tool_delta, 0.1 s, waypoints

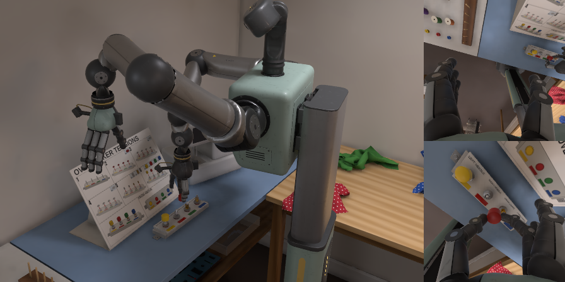R -90 937 1511, -1 100 0, -29 0 96, 21, tips 0 -21 145, 23 78 145, 0 18 146, -23 77 145. L -277 619 1201, 0 100 0, 40 0 92, 126, tips 0 76 145, 23 -74 147, 0 -74 147, -23 -74 147. Base. Camera 1047, 1 43 90, 100 -2 0

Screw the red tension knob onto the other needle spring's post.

R524484509501500495486t500509497i500500500m500488496r500500500 L500501500500500500500 B500500500
